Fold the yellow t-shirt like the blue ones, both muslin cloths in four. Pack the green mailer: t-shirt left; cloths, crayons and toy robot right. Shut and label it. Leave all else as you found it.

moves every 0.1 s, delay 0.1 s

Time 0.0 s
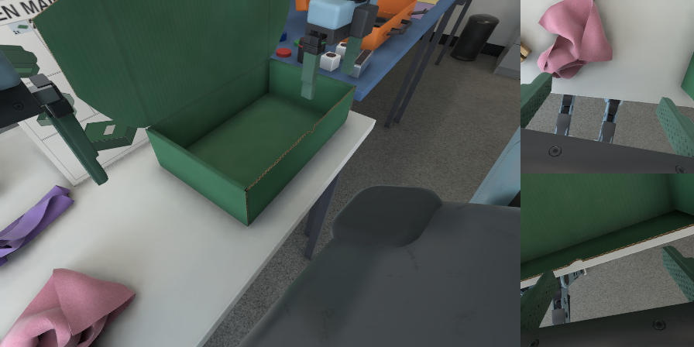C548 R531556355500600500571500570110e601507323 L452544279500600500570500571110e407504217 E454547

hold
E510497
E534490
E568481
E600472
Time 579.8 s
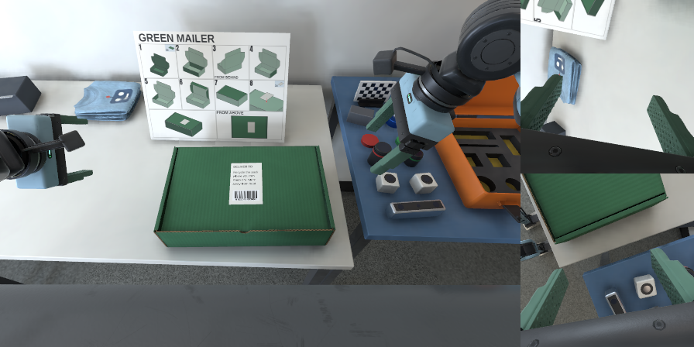C554 R553587326475596511516493598087e627551275 L413596336502570571499571430090e356552244 E500554

R500501500
hold
hold
hold
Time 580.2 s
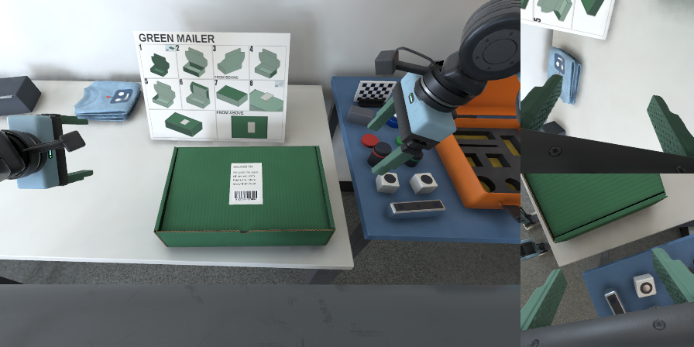C554 R553588326475596510516494599090e627550275 L413596336502571571499571429090e356552244 E500554

hold
hold
hold
hold
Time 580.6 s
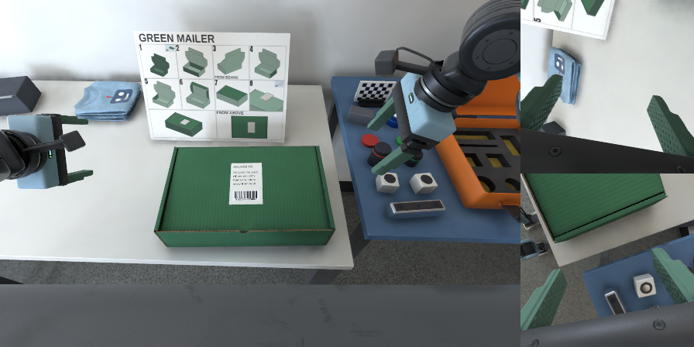C554 R553588326475596510516494598090e627550275 L413596336502570571499571430090e356552244 E500554

hold
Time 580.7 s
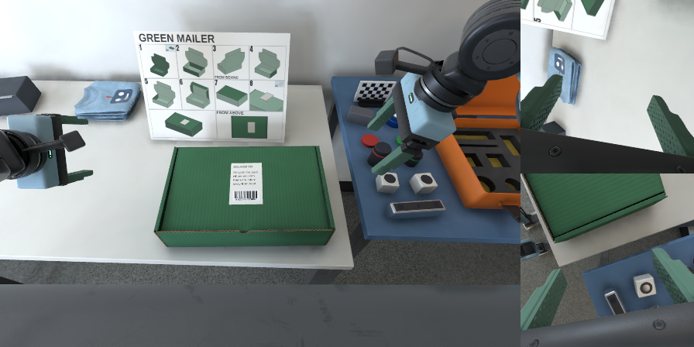C554 R553588326475596510516494598090e627550275 L413596336502570571499571430090e356552244 E500554

hold
hold
hold
hold
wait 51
done
